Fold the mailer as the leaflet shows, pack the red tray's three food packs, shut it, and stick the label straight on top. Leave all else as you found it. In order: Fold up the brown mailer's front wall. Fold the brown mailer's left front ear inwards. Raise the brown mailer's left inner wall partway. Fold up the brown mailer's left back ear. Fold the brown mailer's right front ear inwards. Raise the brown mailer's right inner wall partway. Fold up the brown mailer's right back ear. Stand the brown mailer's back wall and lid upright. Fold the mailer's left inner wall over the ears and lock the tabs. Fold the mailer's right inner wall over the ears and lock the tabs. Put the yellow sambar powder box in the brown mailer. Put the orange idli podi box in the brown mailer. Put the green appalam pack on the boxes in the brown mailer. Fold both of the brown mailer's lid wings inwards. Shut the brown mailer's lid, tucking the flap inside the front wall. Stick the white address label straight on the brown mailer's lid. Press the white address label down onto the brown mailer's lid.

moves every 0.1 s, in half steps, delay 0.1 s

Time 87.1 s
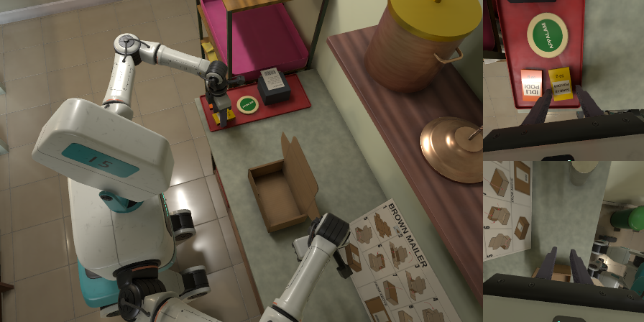C563 R557754305500600500405500470034e513692244 L487797449500600499543499410060e414722465

hold
L500500500500500500497
hold
L500500500500500500497
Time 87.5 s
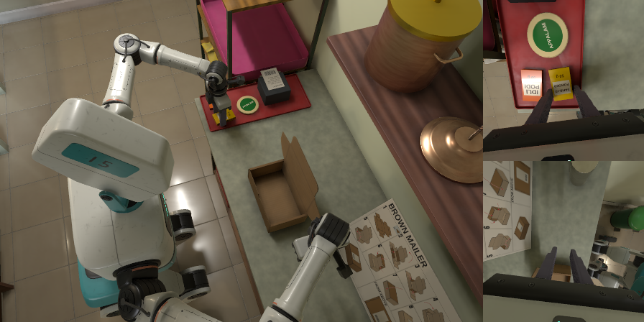C563 R557754305500600500405500470034e513692244 L487797449500600499543499410054e414722465

hold
L500500500500500500497
hold
L500500500500500500497
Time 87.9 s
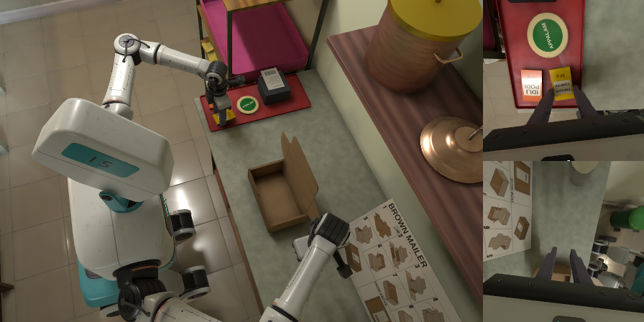C563 R557754305500600500405500470034e513692244 L487797449500600499543499410049e414722465

hold
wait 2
L500476500
L500448500
L503422494500502500500
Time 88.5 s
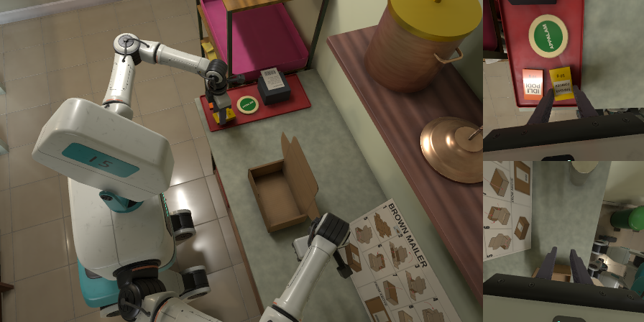C563 R557754305500600500405500470034e513692244 L487793449500600499543499410049e414722465

L510410485
L526428458500504500500e541464493
L542458431501506501500e561462491
L552480416501506501500
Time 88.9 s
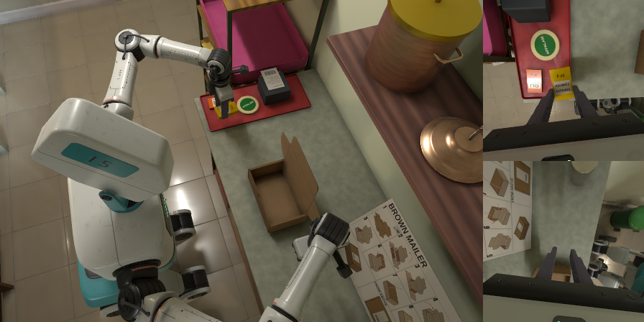C563 R557754305500600500405500470034e513692244 L491777442500600499541499409049e417717464

L553490411500506500500
L554494410
L556494411499504499500
L556492411499506499500e581476462
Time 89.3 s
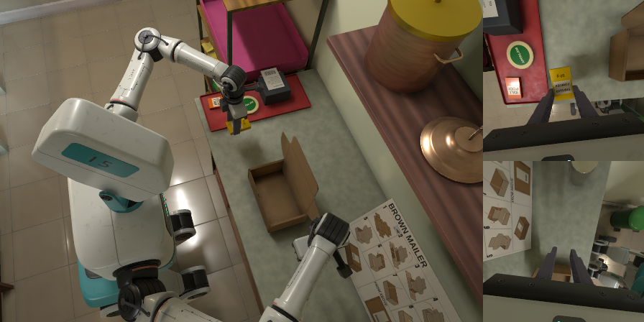C563 R557754305500600500405500470034e513692244 L503775423500600500537500407049e435711460

L553492411499506499500e578476457
L552492410499506499500e578480451
L552496410499506499500e577486447
L550498408499504499500e574488441
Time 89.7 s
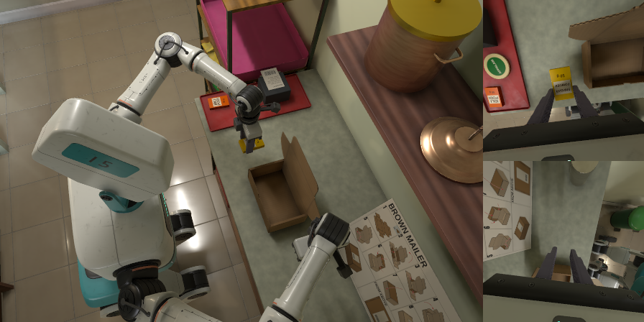C563 R557754305500600500405500470034e513692244 L514774404500600500533500406049e453706451

L549498407499504499500
L546498407
L546500407
L546500407
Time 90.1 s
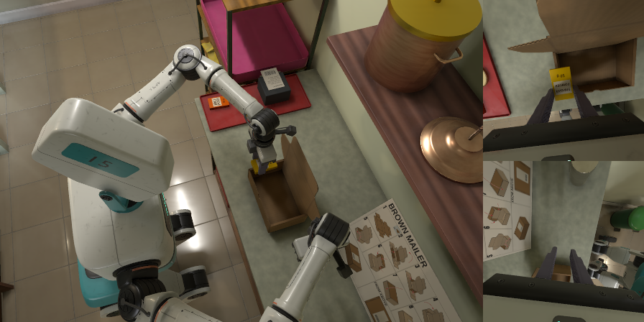C563 R557754305500600500405500470034e513692244 L525773383500600500531500405049e468704437

L547500406
L547502408
L544510414e542504411
L533542434
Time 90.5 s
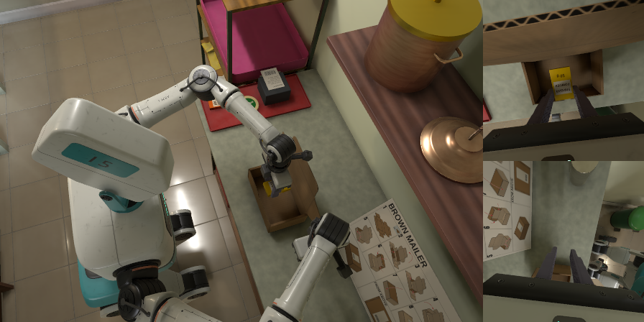C563 R557754305500600500405500470034e513692244 L535774363499600499531500405049e481706419

L520576461
L510596485
L503596497
L500566500
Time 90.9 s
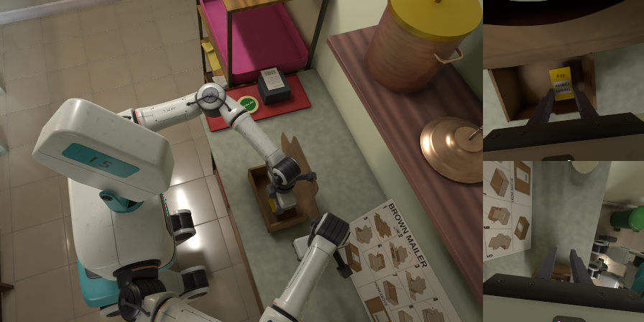C563 R557754305500600500405500470034e513693244 L539788355500600500531500405049e486713408

L500532500
hold
L499502501
hold
hold
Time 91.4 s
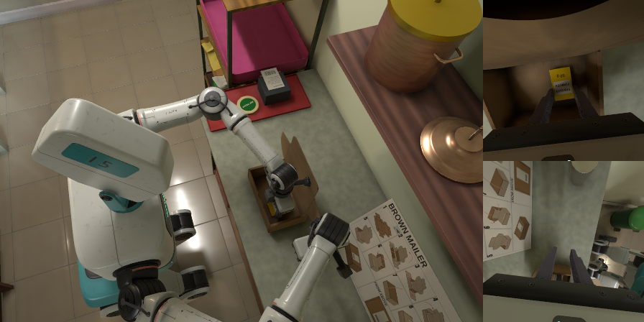C563 R557754305500600500405500470034e513693244 L539797355500600499531499405049e487717409

L499502501501500501509
hold
hold
L500502500
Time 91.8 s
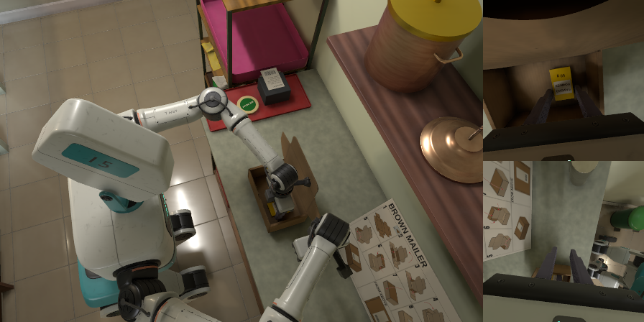C563 R557754305500600500405500470034e513693244 L539797355500600500531500405058e487717409

hold
hold
hold
L500452500
L500406503
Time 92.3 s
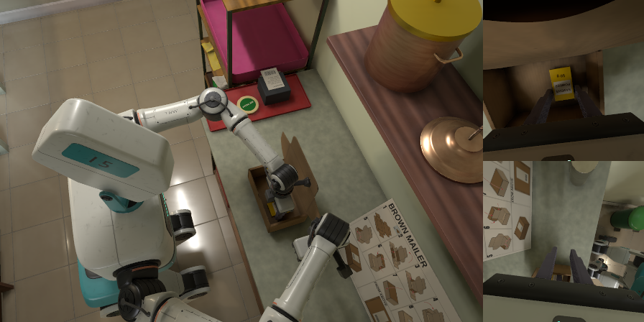C563 R557754305500600500405500470034e513693244 L539797355500600500531500405058e487717408

L496390513
L486404528
L474438559e468462556
L461476586500500500500e457478585
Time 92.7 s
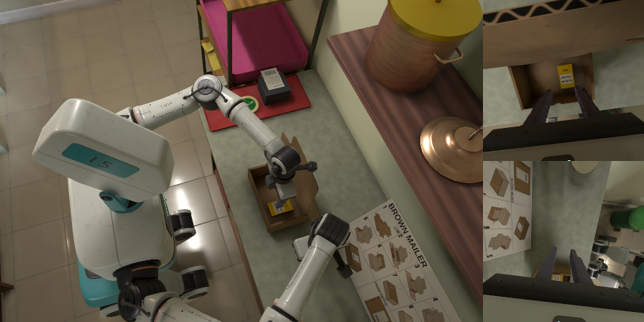C563 R557754305500600500405500470034e513693244 L537775360500600500531500405058e484707411

L455498600500500500500e448488593
L454504601501502499506
L454504601501502496500
L454504601501502496500
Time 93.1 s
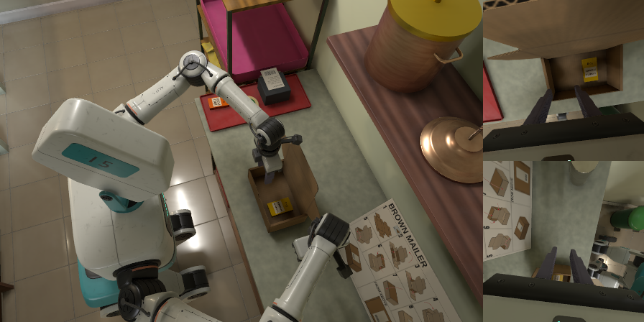C563 R557754305500600500405500470034e513693244 L529774378502600500530499405058e473704431

L454504601503502497500
L454506601503504497500
L453510600503504497500
L453514600501502496500e415516556
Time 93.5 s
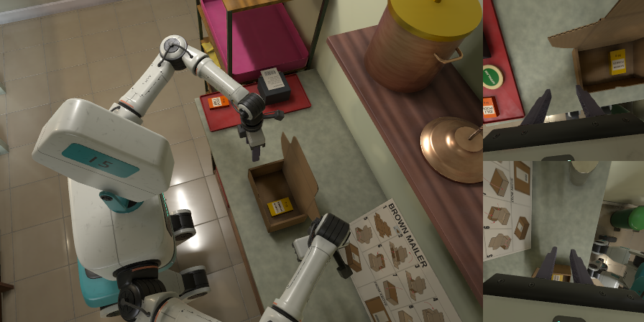C563 R557754305500600500405500470034e513693244 L517775403506600501528499404064e457706448

L453516597501502496500e411514549
L453516597503502497500
L451516599503502497500
L451516599501502496500
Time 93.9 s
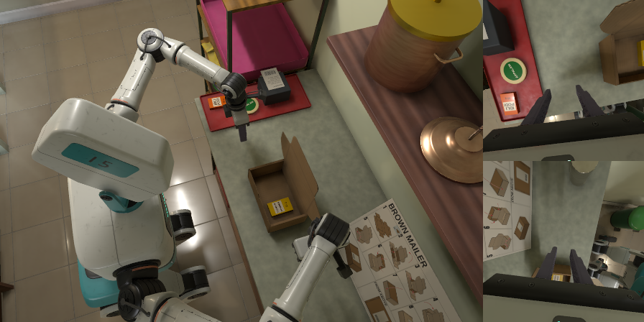C563 R557754305500600500405500470034e513693244 L508778422509600502526499404064e437711459

L451516599501502496500
L451518599504502496500
L453518597504502496500
L454516596501502496500
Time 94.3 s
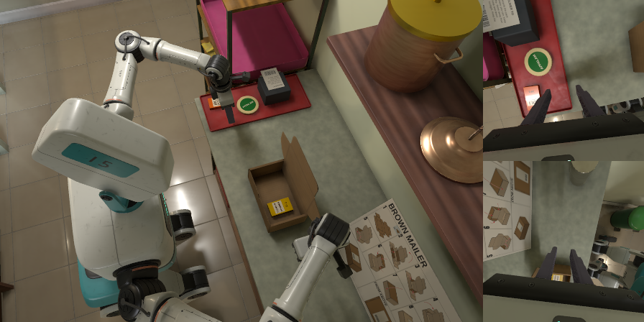C563 R557754305500600500405500470034e513693244 L496782446514599503524499403064e417718464

L457514587501502496500
L461514575503502497500
L471510559503502497500
L481506541
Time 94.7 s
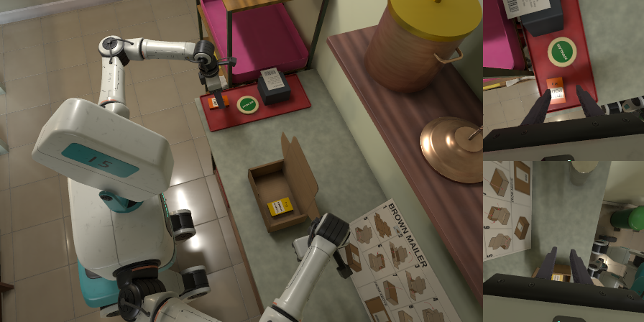C563 R557754305500600500405500470034e513693244 L487785464517599503523499403064e402724464

L491502520
L497500506
hold
hold
L501524499
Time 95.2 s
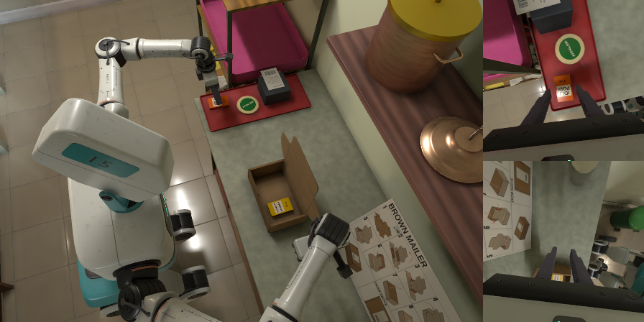C563 R557754305500600500405500470034e513693244 L485786468517598504522500403064e399725464

L501548499
L500552500
L500540500
L500522500
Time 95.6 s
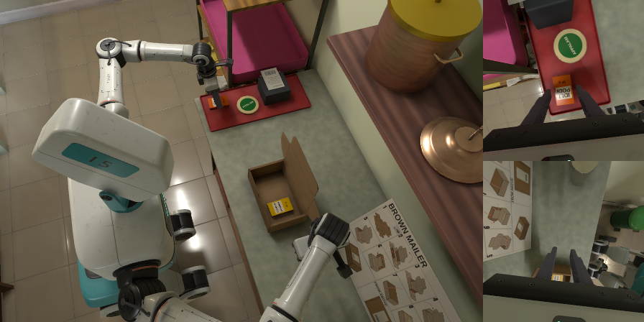C563 R557754305500600500405500470034e513692244 L485794468517599504522500403064e399726464

hold
hold
L500498500500500500497
hold
L500500500
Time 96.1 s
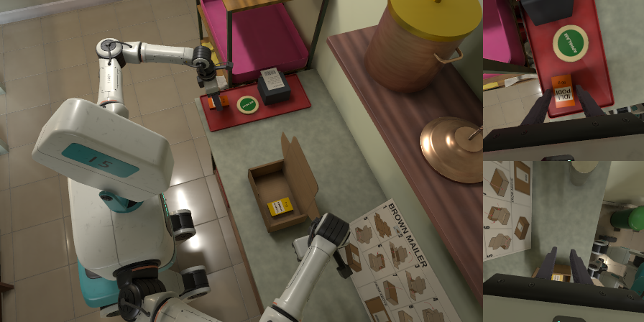C563 R557754305500600500405500470034e513692244 L485796468517598504522500403064e399727464

hold
hold
L500500500500500500497
hold
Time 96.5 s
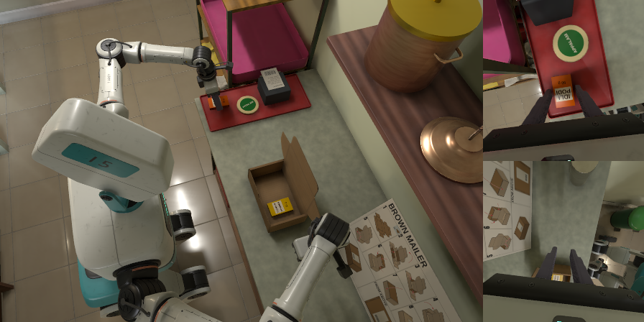C563 R557754305500600500405500470034e513692244 L485796468517598504522500403058e399727464

L500500500500500500497
hold
L500500500500500500497
hold
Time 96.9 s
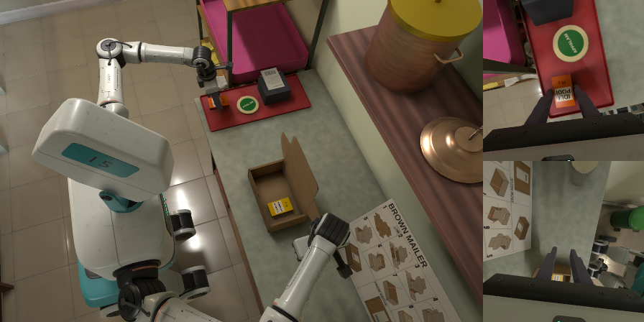C563 R557754305500600500405500470034e513692244 L485796468517598504522500403052e399727464

L500500500500500500497
hold
L500500500500500500497
hold
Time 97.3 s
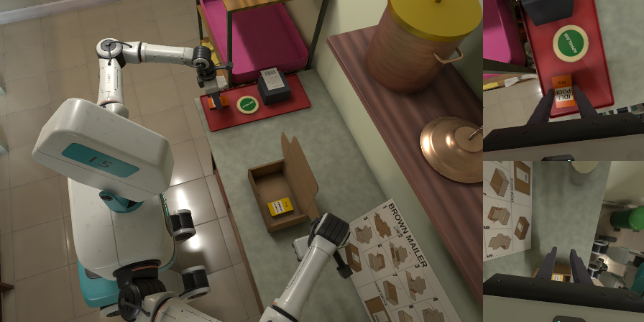C563 R557754305500600500405500470034e513692244 L485796468517598504522500403049e399727464

hold
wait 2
L500476500
L501448499
L504420493
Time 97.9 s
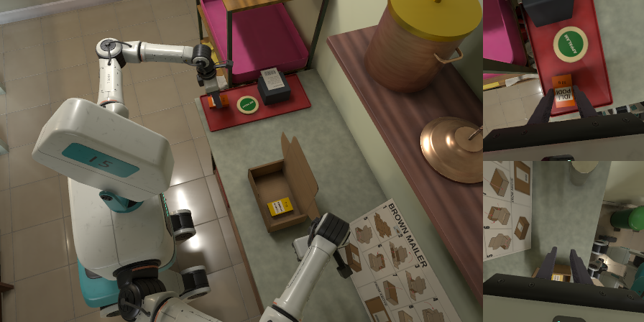C563 R557754305500600500405500470034e513693244 L485793468517598504522500403049e398726464

L509410483500498500500
L523430455e533478502
L536460425500496500500e548470503
L544482411
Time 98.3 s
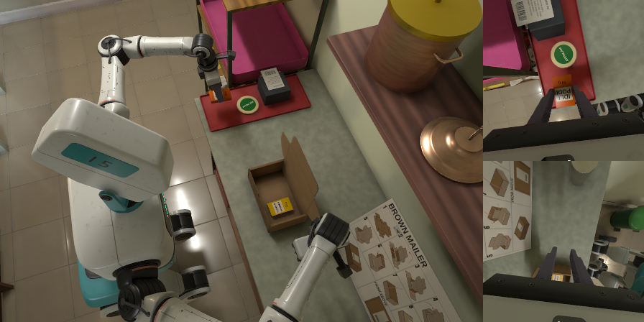C563 R557754305500600500405500470034e513692244 L489777461517598504523500403049e402724464

L547492406500496500500
L546496404499496501500
L546494404
L547494406499498499500e579470486
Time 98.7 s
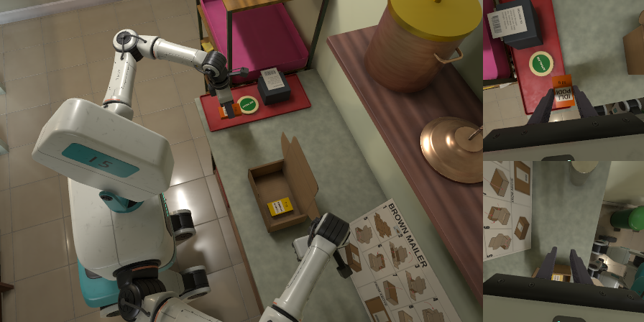C563 R557754305500600500405500470034e513693244 L499775441516599505527500404049e416717464

L547494406499496499500e579466481
L546494404499496499500e584468474
L546494404500496500500e586472468
L547494406e588476461
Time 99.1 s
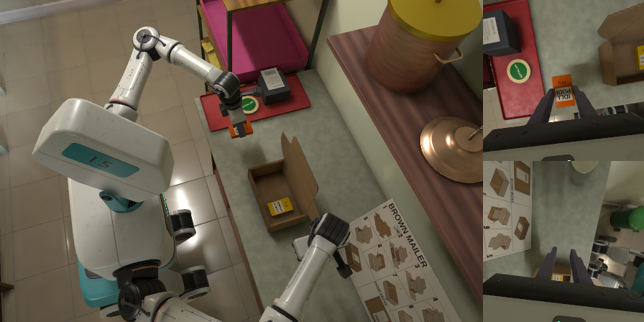C563 R557754305500600500405500470034e513693244 L509774420516599505529500404049e434710460

L549494407499498499500e584476454
L553496408
L556496411
L557498410
